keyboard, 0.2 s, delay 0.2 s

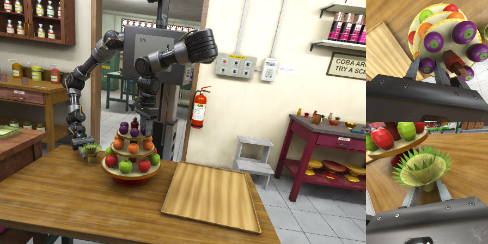R -427 550 1010, 65 37 -67, -72 0 -70, 45. L -127 328 880, 0 100 0, -66 0 75, 37. Base. Camera 578, 4 29 96, 99 -13 0

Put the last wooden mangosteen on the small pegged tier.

R> d1 s1 L> x10
